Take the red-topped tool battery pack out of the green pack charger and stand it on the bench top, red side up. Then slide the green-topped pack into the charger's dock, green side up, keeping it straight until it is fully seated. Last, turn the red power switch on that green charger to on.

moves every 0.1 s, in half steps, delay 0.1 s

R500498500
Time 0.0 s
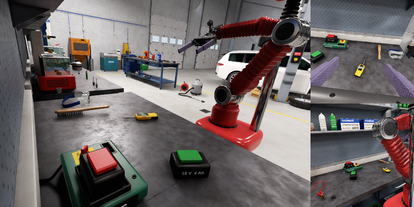C518 R544499483427546450445503583128

R499502501497496500500
R497508503492490499500
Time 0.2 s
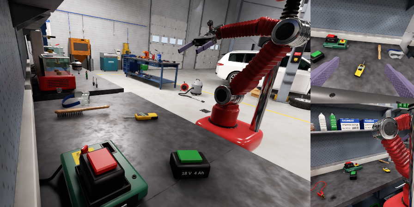C518 R544499483427546449444504583128

R491516502484478500500
R489522502476466503500
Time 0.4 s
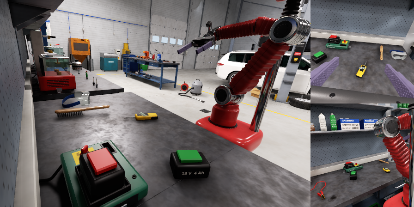C518 R544501483431543442438508578128

R485526498471458504500
R481528493474456507500
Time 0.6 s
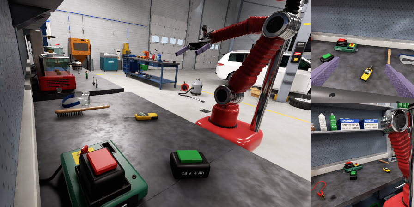C518 R542504483440535428427514567128

R475528484480454510500
R465532467486448515500
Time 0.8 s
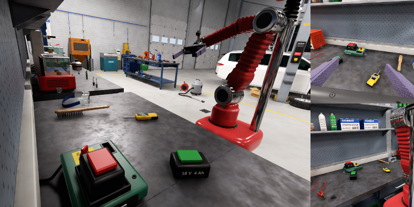C518 R539507482452527416417516553128

R456538448494442521500
R453540429506444524500
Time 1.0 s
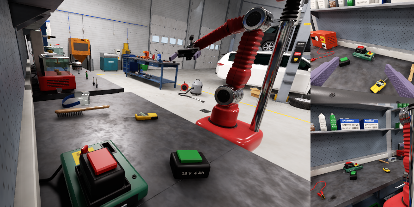C518 R535511476469522407406511534128

R454540418514448525500
R459540408524450527500
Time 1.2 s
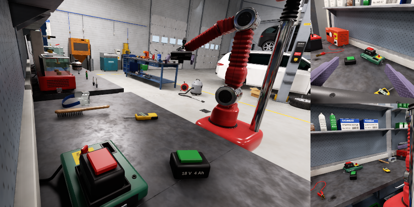C518 R530516468486524404401501515128

R462542403528452529500
R467540396532454533500
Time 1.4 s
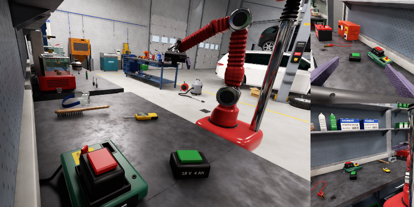C518 R526521458501533405400491496128

R467540390533456537500
R469538389537456542500
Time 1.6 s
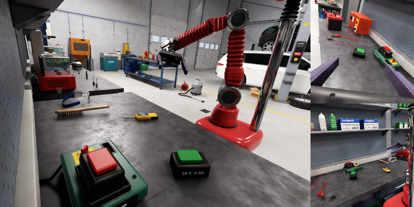C518 R523525446512544411405480477128

R469538389537458545500
R467534390535460549500
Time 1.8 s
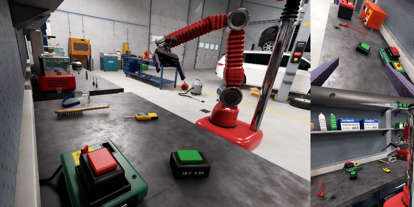C518 R519530434518558420414470459128

R464532390535460552500
R461528390534460553500
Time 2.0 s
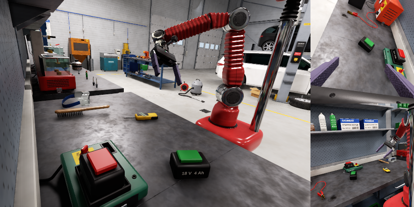C518 R516534423518570431428462442128

R456526390531462556500
R451524391526464557500
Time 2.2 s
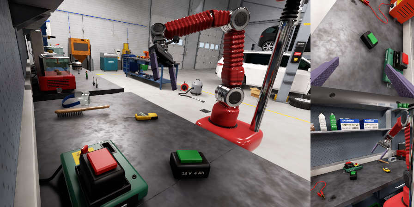C518 R512537411514580442445458428128

R450520389525464555500
R447520389522464555500
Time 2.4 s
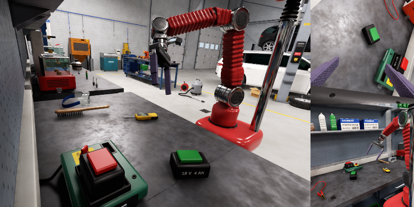C518 R507540400506587451464456418128

R446518388521464557500
R446518388519466555500
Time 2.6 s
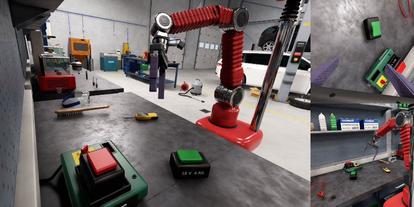C518 R501543388495591459485458410128

R447518386518466554500
R449520385515464553500
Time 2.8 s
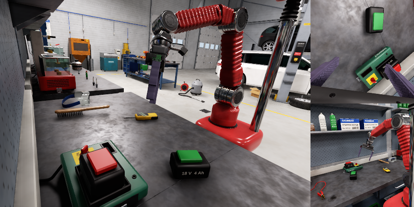C518 R496545376483592464504464407128

R450520384515462553500
R453520384514462552500
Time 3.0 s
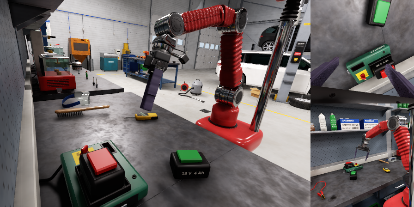C518 R492548363472590466523472407128

R455520382513462550500
R460514394511464546500
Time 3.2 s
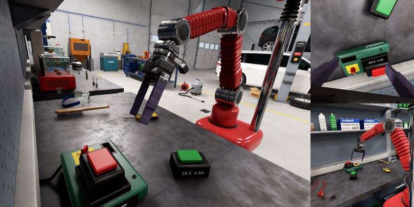C518 R487551351462586466540483410128

R467508409509468540500
R476500433507474532500
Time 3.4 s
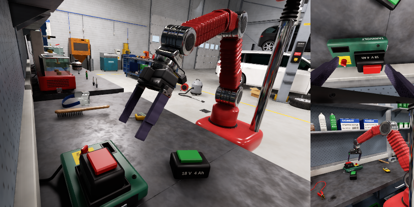C518 R484553341455582465553493415128

R483496456503484521500
R491492478499492511500
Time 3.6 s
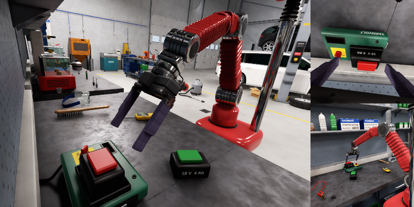C518 R483554336451579463559499419128

R496492493
hold
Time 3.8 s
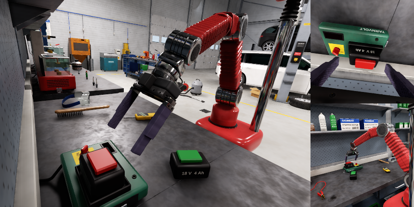C518 R482554335450578462560500420128

R499494501500500500500
hold
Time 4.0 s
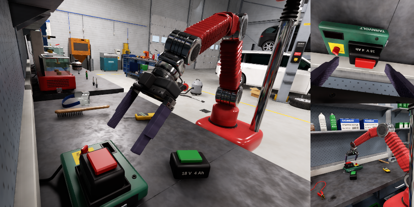C518 R482553335450578462560500420128

hold
hold
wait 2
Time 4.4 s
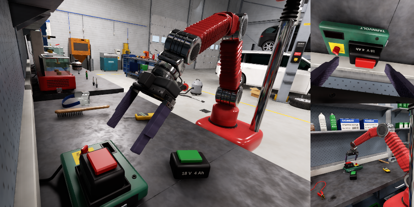C518 R482553335450578462560500420128

R500496503
hold
hold
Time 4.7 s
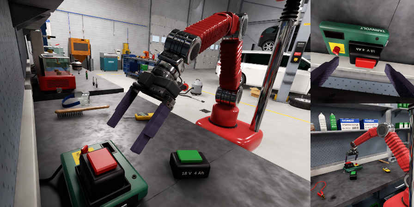C518 R482553335450578462560500420128

hold
R496502496
R491512487
